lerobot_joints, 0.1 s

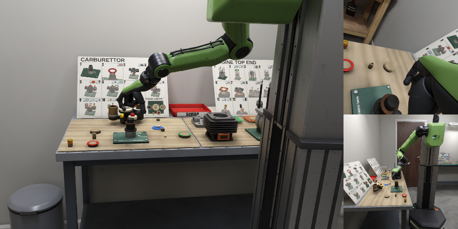R joints -30 43 115 -58 65, 344 -396 98, 4 -5 -100, 83 -55 6, 33, tips 15 13 109, 15 80 110, 6 43 75, -10 40 66. Torso joints 813. Base. Camera 220 719 414, -2 -96 -27, -100 1 4
{"j1.pos": -29.7, "j2.pos": 43.4, "j3.pos": 114.5, "j4.pos": -57.7, "j5.pos": 64.7, "grip.pos": 35, "thumb_x.pos": 15.5, "thumb_y.pos": 13.4, "thumb_z.pos": 108.7, "index_x.pos": 15.3, "index_y.pos": 80.2, "index_z.pos": 110.0, "middle_x.pos": 6.2, "middle_y.pos": 43.3, "middle_z.pos": 74.6, "ring_x.pos": -10.0, "ring_y.pos": 40.1, "ring_z.pos": 66.3, "t1.pos": 813.5, "forward.pos": 0.0, "left.pos": 0.0, "turn_left.pos": 0.0}

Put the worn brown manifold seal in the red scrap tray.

{"j1.pos": -28.1, "j2.pos": 40.0, "j3.pos": 110.6, "j4.pos": -55.1, "j5.pos": 61.5, "grip.pos": 35, "thumb_x.pos": 15.4, "thumb_y.pos": 13.2, "thumb_z.pos": 108.7, "index_x.pos": 15.4, "index_y.pos": 79.5, "index_z.pos": 109.6, "middle_x.pos": 6.2, "middle_y.pos": 43.2, "middle_z.pos": 74.8, "ring_x.pos": -10.3, "ring_y.pos": 40.2, "ring_z.pos": 66.7, "t1.pos": 813.5, "forward.pos": 0.0, "left.pos": 0.0, "turn_left.pos": 0.0}
